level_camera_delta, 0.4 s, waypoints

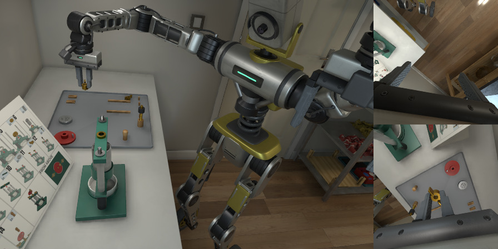R -291 465 825, 0 100 0, -100 0 7, 20. L 262 204 303, 0 100 0, 68 0 -73, 110. Base. Camera 739, 10 57 81, 99 -17 0

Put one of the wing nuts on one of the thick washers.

R556481371500475500494 L500500500 B500500500
